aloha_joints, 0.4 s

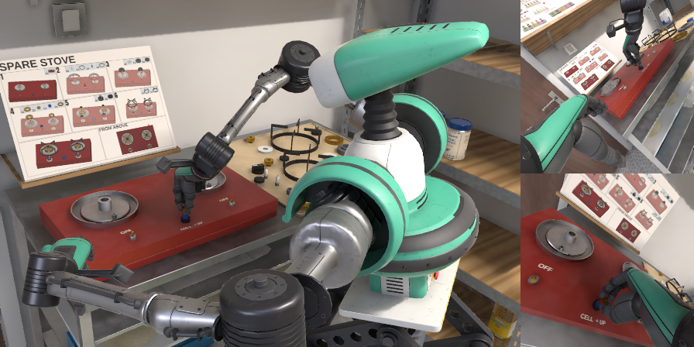R joints 127 4 -111 101 79 -91 129, 488 41 102, 6 -2 -100, 82 -57 6, 4, tips 14 38 124, 24 58 126, 6 57 125, -10 43 56, -22 42 51. L joints 59 98 -56 99 154 -53 -80, 479 382 120, 23 -32 -92, -52 76 -39, 90, tips 15 6 125, 21 -99 126, 4 -99 125, -12 -100 122, -28 -99 104. Torso joints 178. Base. Camera -115 938 729, 38 -81 -44, -89 -44 5
[1.025, 1.719, -0.982, 1.730, 2.694, -0.926, -1.398, 0.94, 0.015, 0.006, 0.125, 0.021, -0.099, 0.126, 0.004, -0.099, 0.125, -0.012, -0.100, 0.122, -0.028, -0.099, 0.104, 2.213, 0.075, -1.944, 1.759, 1.373, -1.593, 2.251, 0.04, 0.014, 0.038, 0.124, 0.024, 0.058, 0.126, 0.006, 0.057, 0.125, -0.010, 0.043, 0.056, -0.022, 0.042, 0.051, 0.178, 0.000, 0.000, 0.000]

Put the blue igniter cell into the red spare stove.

[1.023, 1.716, -0.985, 1.727, 2.694, -0.925, -1.400, 0.94, 0.015, 0.006, 0.125, 0.021, -0.100, 0.126, 0.004, -0.099, 0.125, -0.012, -0.100, 0.122, -0.028, -0.100, 0.105, 2.195, 0.062, -1.974, 1.759, 1.357, -1.568, 2.277, 0.00, 0.018, 0.053, 0.119, 0.022, 0.047, 0.122, 0.006, 0.051, 0.123, -0.011, 0.042, 0.056, -0.021, 0.041, 0.051, 0.179, 0.000, 0.000, 0.000]
